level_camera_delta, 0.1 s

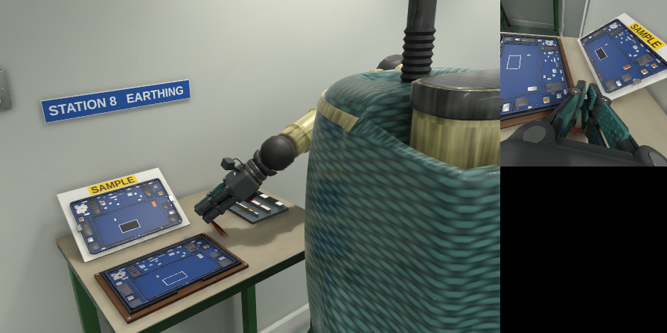R -130 467 938, -80 59 -13, -16 0 99, 6. Camera 1337, -1 35 94, 100 4 0

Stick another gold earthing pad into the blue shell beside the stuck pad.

R491505476499481499498
